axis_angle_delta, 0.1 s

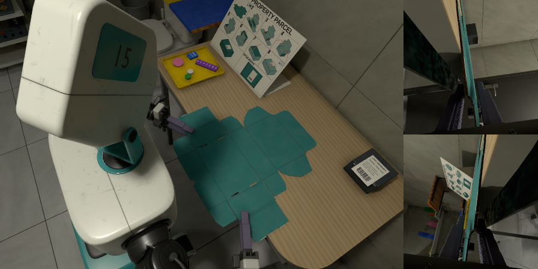R 348 -203 1, 50 86 0, 0 0 -100, 26. L 348 178 1, 50 -87 0, 0 0 100, 26. Base. Camera 73 -311 891, 30 44 -85, 87 -49 5

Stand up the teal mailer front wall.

right position: 0.0 0.0 0.0; gripper: 0.4
left position: 0.0 0.0 0.0; rotation: 0.89 0.02 0.45 0.1; gripper: 0.0
base: 0.0 0.0 0.0
